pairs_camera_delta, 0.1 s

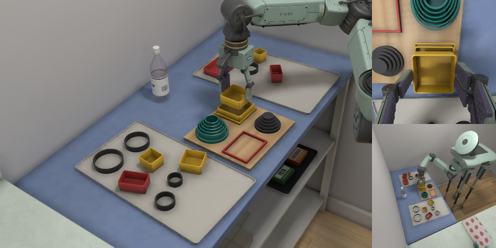R 147 -100 1380, 6 78 62, -78 -35 52, 70. Base. Camera 883, -6 -78 -62

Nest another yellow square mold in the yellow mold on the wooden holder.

position x=+0 y=+4 z=+3 rotation rx=+0.6 ry=+0.3 rz=+0.6 grip=-7 | base forward=+0 left=+0 turn_left=+0.0
